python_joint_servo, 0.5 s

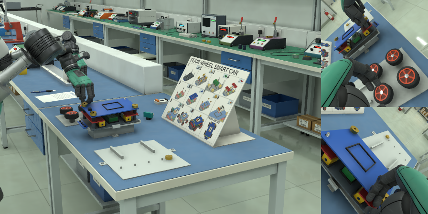R joints 147 11 -115 93 103 -103 138, 531 -47 119, 1 0 -100, 36 -93 0, 4, tips 15 32 124, 23 53 122, 7 50 119, -10 40 66, -21 39 60. L joints 117 55 -82 79 125 -89 -61, 570 237 134, -1 -1 -100, 0 100 -1, 31, tips 15 -23 124, 24 -70 125, 6 -70 125, -10 -40 66, -22 -39 60. Torso joints 113. Base. Camera 15 -1727 583, 43 86 -27, 89 -45 -1
right.servo_j([2.557, 0.197, -1.999, 1.625, 1.794, -1.793, 2.408])
right.gripper.move(0.004)
right.move_thumb(0.015, 0.032, 0.124)
right.move_index(0.023, 0.053, 0.122)
right.move_middle(0.007, 0.050, 0.119)
right.move_ring(-0.010, 0.040, 0.066)
right.move_little(-0.021, 0.039, 0.060)
left.servo_j([2.039, 0.962, -1.428, 1.387, 2.189, -1.551, -1.059])
left.gripper.move(0.031)
left.move_thumb(0.015, -0.023, 0.124)
left.move_index(0.024, -0.070, 0.125)
left.move_middle(0.006, -0.070, 0.125)
left.move_ring(-0.010, -0.040, 0.066)
left.move_little(-0.022, -0.039, 0.060)
torso.move(0.113)
base.move(0.000, 0.000, 0.000)

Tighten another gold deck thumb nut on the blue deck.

right.servo_j([2.561, 0.223, -1.991, 1.660, 1.768, -1.772, 2.376])
right.gripper.move(0.027)
right.move_index(0.025, 0.070, 0.127)
right.move_middle(0.002, 0.079, 0.130)
right.move_ring(-0.010, 0.041, 0.066)
left.servo_j([2.042, 0.958, -1.428, 1.390, 2.188, -1.550, -1.052])
left.move_middle(0.007, -0.070, 0.125)
left.move_ring(-0.010, -0.041, 0.065)
left.move_little(-0.021, -0.039, 0.060)
base.move(-0.001, 0.000, -0.001)
